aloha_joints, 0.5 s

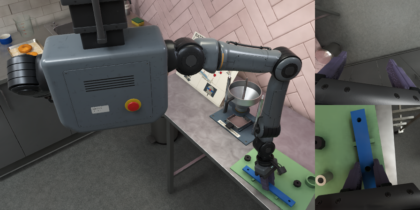R joints -17 83 -79 91 -12 -17 62, -86 -599 30, -29 -17 -94, -50 87 0, 30. L joints 39 -2 -4 62 3 -100 2, 636 204 232, 0 0 -100, 0 100 0, 94. Torso joints 669. Base. Camera -749 -36 1159, 75 -10 -66, -17 -99 -3
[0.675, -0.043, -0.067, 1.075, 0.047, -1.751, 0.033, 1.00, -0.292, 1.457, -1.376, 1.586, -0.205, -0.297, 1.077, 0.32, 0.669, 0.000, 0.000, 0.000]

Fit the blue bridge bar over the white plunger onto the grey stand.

[0.675, -0.043, -0.067, 1.075, 0.047, -1.751, 0.033, 1.00, -0.306, 1.552, -1.385, 1.704, -0.168, -0.353, 0.992, 0.00, 0.669, 0.000, 0.000, 0.000]
